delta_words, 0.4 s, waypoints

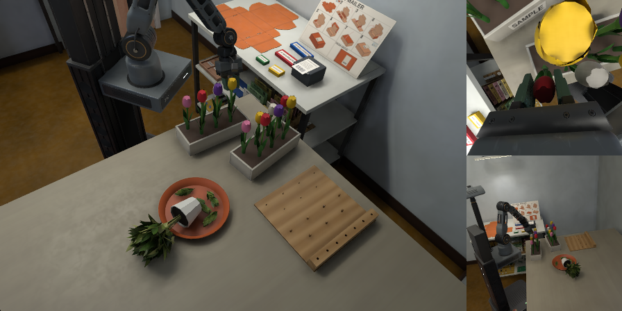R 35 851 1074, 17 92 -36, -90 -1 -43, 34. Base. Camera 1058, 4 77 64, 100 -5 0

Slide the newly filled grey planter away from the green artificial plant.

R right 7 near 2 tipaway 0 close 4 B500500500
